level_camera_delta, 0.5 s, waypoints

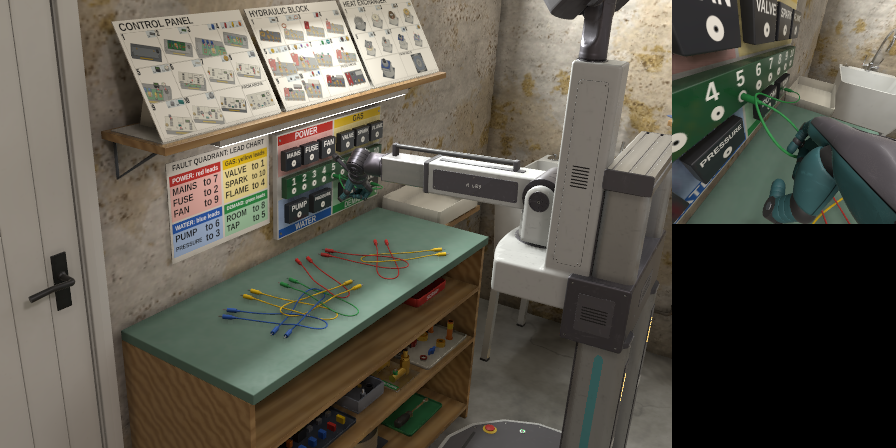R 54 844 2355, -43 88 21, 56 7 82, 20, tips 17 21 105, 17 75 105, 6 37 87, -8 31 78, -18 32 70. Base. Camera 1027, 1 37 93, 100 -2 0

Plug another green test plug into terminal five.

R476599443506483499500t500500500i500500500m500500500r500500499l500500500 B500500500
